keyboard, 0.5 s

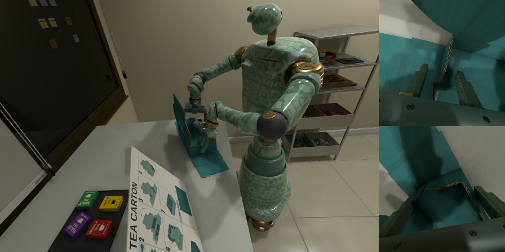R -41 562 906, -14 99 -5, 99 14 -4, 110. L -16 585 695, -44 89 -16, -31 1 95, 48. Base. Camera 631, -7 54 84, 99 13 0

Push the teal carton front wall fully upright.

R> x1 L> d8 f8 s1 j2
